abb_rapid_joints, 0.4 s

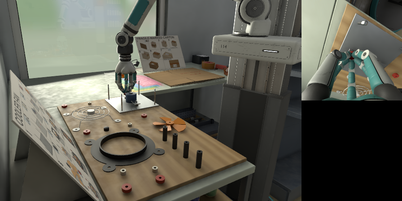R joints 60 52 95 0 32 -108, 340 -477 888, 0 0 -100, 67 74 0, 13, tips 0 -14 147, 14 -4 147, 8 12 147, -8 12 147, -14 -5 147. Torso joints 809. Base. Camera 1072 445 1243, -66 -67 -33, -71 70 1
MoveAbsJ [59.6,52.3,95.5,0.2,32.3,-107.5], vmax, fine, tool0;
g_MoveTo 12.9;
Set_thumb [0.0,-14.4,146.9];
Set_index [13.8,-4.4,146.7];
Set_middle [8.4,11.9,146.5];
Set_ring [-8.5,11.6,146.6];
Set_little [-14.1,-4.9,147.1];
Set_torso [808.8];
Set_base [0.0,0.0,0.0];

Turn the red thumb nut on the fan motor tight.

MoveAbsJ [59.5,52.4,95.2,-0.2,32.5,-157.0], vmax, fine, tool0;
g_MoveTo 12.6;
Set_thumb [0.0,-14.2,146.9];
Set_index [13.3,-4.1,147.2];
Set_middle [7.9,11.9,146.8];
Set_ring [-8.9,11.5,146.3];
Set_little [-13.8,-4.7,146.9];
